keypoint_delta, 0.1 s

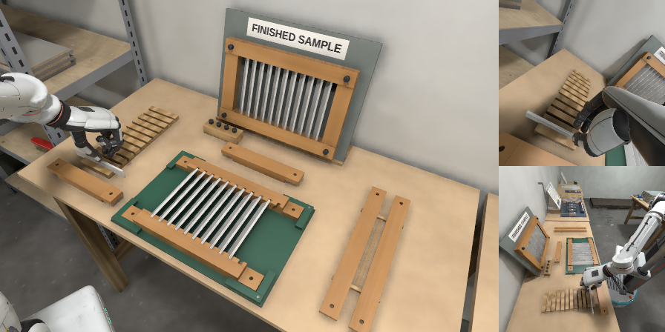R -420 664 705, -3 100 -4, 58 5 81, 8, tips 22 52 176, 34 81 178, 9 81 178, -14 57 94, -30 55 85. Base. Camera 736, 0 71 70, 100 0 0

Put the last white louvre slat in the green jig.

R473501511504501501504499512t500500500i500500500m500500500r500500500l500500500 B500500500
